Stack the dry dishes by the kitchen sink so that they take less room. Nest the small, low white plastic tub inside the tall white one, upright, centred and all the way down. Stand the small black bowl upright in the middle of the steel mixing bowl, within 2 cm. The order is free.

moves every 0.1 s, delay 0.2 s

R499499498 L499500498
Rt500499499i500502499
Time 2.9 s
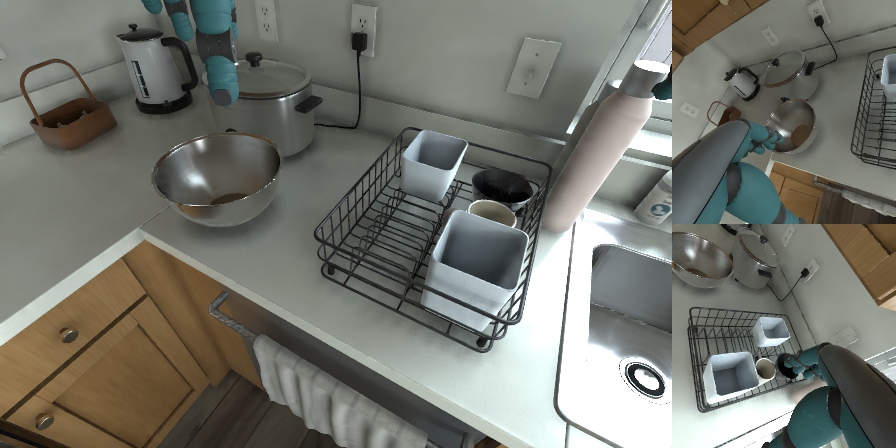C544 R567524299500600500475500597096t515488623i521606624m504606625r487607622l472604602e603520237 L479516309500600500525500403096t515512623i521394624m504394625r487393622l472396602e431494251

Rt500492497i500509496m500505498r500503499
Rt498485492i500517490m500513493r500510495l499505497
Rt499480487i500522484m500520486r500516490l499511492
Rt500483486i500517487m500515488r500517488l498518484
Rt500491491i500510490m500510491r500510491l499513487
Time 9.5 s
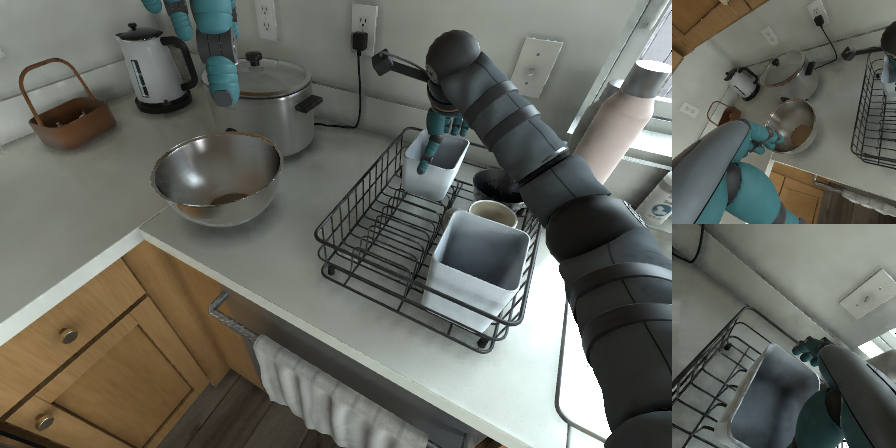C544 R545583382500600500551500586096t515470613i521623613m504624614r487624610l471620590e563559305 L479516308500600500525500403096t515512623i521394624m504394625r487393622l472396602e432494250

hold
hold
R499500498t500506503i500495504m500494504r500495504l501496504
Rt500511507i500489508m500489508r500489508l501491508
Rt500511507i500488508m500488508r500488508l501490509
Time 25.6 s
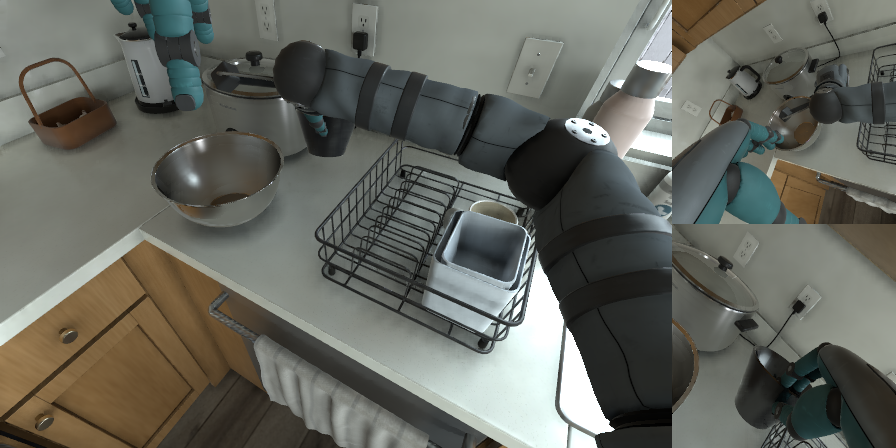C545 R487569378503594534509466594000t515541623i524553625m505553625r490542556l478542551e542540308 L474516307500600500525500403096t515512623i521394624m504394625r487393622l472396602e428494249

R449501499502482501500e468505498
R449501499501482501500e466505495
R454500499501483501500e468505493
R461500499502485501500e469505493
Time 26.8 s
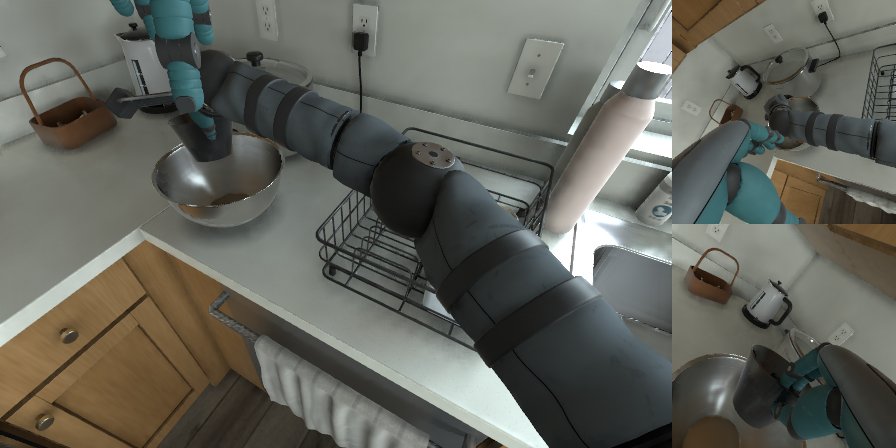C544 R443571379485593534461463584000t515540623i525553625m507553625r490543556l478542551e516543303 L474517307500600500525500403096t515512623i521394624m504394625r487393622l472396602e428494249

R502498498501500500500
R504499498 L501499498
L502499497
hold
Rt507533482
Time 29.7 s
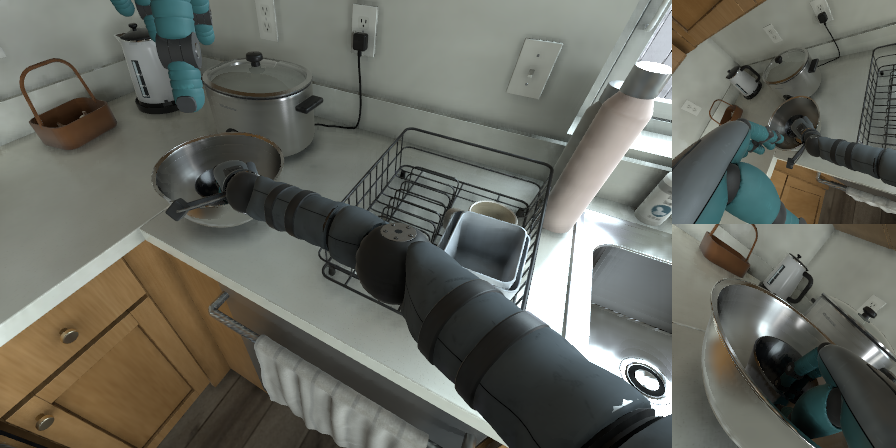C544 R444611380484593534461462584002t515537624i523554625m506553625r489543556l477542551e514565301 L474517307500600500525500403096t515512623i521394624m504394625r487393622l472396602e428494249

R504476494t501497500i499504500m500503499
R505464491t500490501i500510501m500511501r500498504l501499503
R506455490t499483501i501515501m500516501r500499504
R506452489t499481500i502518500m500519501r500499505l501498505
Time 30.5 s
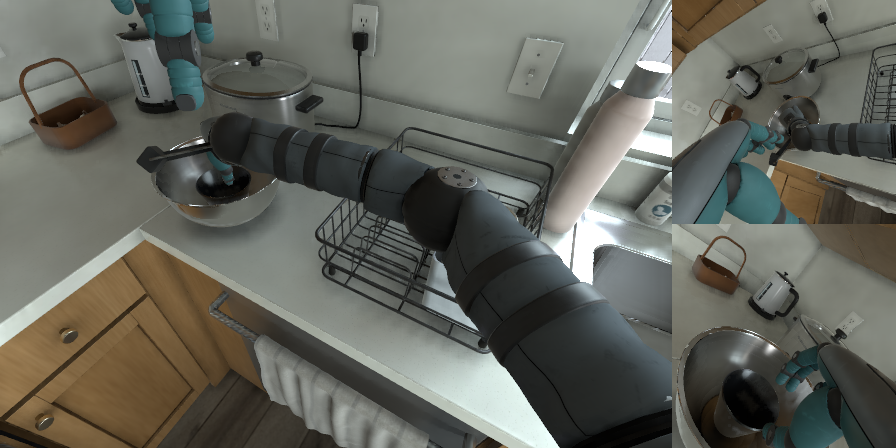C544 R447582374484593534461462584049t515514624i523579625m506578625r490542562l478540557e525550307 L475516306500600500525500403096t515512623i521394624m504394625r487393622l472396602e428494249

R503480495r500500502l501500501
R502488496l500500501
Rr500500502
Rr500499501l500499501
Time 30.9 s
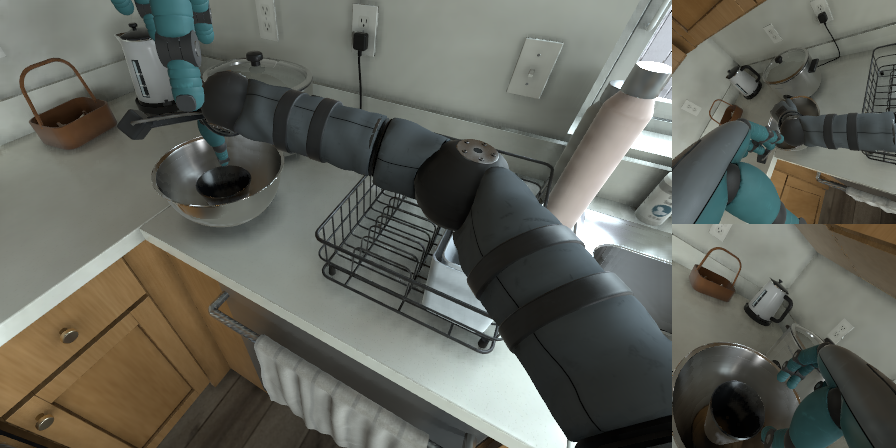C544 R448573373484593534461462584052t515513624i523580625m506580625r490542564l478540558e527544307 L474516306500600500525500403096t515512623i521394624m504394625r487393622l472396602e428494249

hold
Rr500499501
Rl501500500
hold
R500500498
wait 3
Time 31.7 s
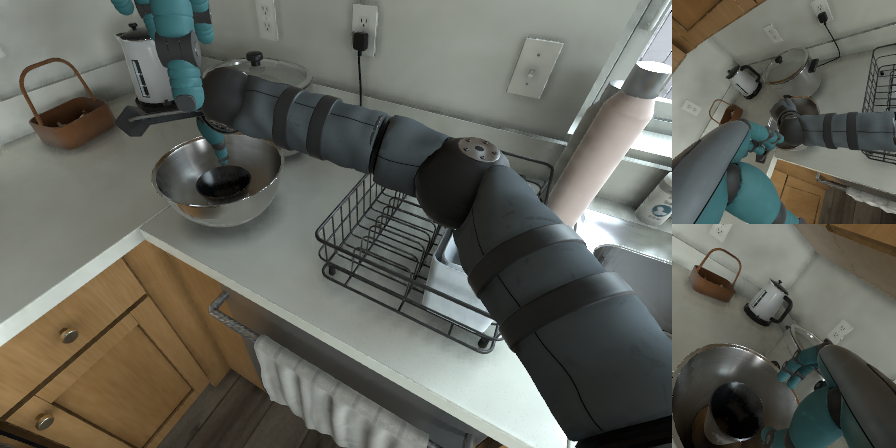C544 R447573373484593534461462584052t515513624i523580625m506580625r490540566l479539559e526544307 L474516306500600500525500403096t515512623i521394624m504394625r487393622l472396602e428494249

hold
hold
hold
hold
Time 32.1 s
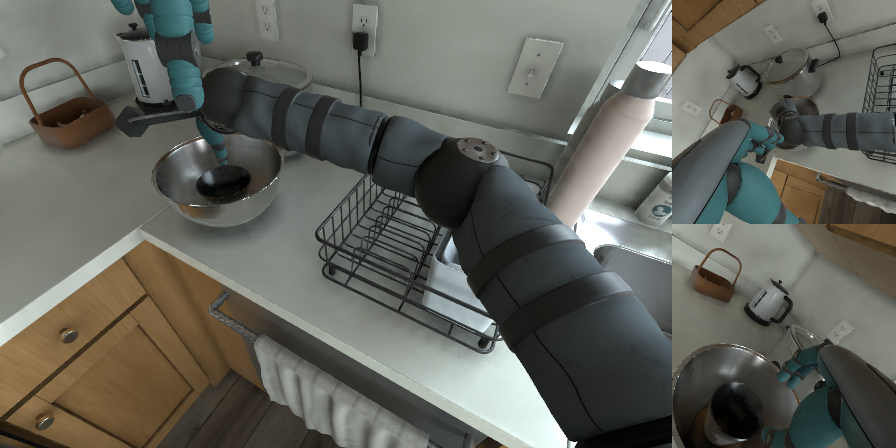C544 R447573373484593534461462584052t515513624i523580625m506580625r490540566l479539559e526544307 L474516306500600500525500403096t515512623i521394624m504394625r487393622l472396602e429494249

hold
hold
hold
hold
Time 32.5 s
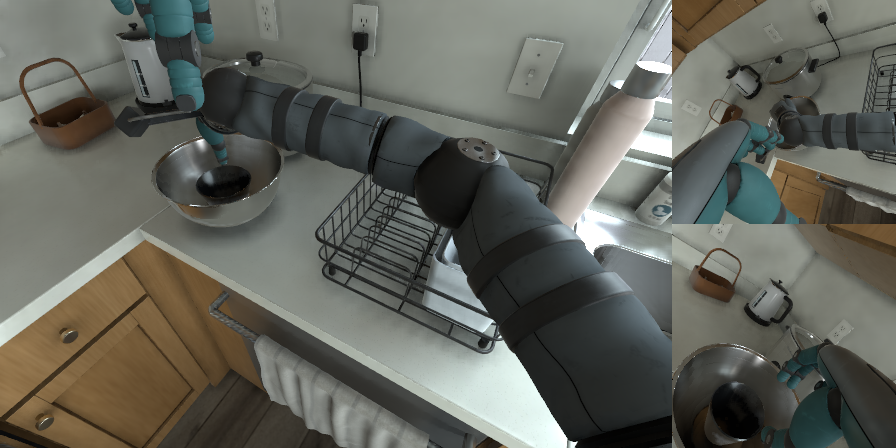C544 R447573373484593534461462584052t515513624i523580625m506580625r490540566l479539559e526544307 L474516306500600500525500403096t515512623i521394624m504394625r487393622l472396602e429494249

done
